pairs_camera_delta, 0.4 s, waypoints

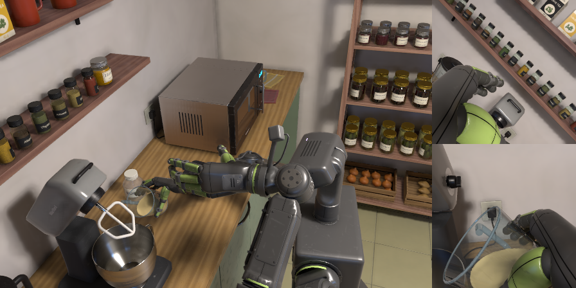R -236 202 1362, -63 76 16, -67 -63 39, 91, tips 14 -8 124, 21 98 125, 4 97 126, -12 96 122, -28 95 107. L -39 27 853, -49 -32 81, 87 -28 41, 96, tips 15 12 123, 21 -106 124, 4 -106 125, -13 -107 122, -28 -104 102. Camera 1165, -6 -82 -57

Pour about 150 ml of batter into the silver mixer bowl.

R: position x=-12 y=+7 z=-29 rotation rx=+8.9 ry=+1.7 rz=-3.3 grip=-15 thumb thumb_x=+0 thumb_y=+34 thumb_z=+3 index index_x=-1 index_y=-18 index_z=+2 middle middle_x=+0 middle_y=-8 middle_z=+0 ring ring_x=+1 ring_y=-5 ring_z=+0 little little_x=+0 little_y=+0 little_z=+0 | L: position x=+0 y=+1 z=-1 rotation rx=+0.0 ry=+0.0 rz=+0.1
